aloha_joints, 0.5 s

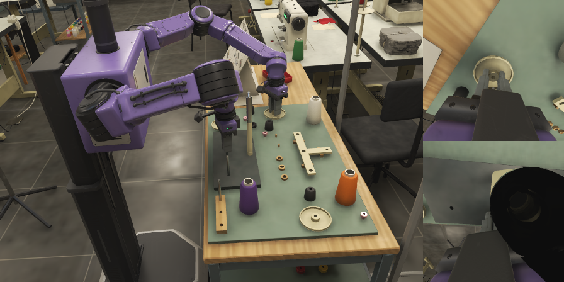R joints 109 12 58 111 81 68 -121, 372 5 866, -1 0 -100, 23 -97 0, 7. L joints 99 38 52 73 88 73 -143, 588 285 831, 0 0 -100, 48 -88 0, 22. Torso joints 755. Base. Camera 343 -995 1589, -2 82 -57, 100 -3 -8
[1.725, 0.656, 0.912, 1.280, 1.530, 1.273, -2.494, 0.24, 1.899, 0.204, 1.007, 1.930, 1.415, 1.187, -2.120, 0.07, 0.755, 0.000, 0.000, 0.000]

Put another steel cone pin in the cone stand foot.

[1.724, 0.656, 0.912, 1.279, 1.529, 1.272, -2.493, 0.00, 1.890, 0.200, 1.002, 1.925, 1.409, 1.180, -2.114, 0.24, 0.755, 0.000, 0.000, 0.000]
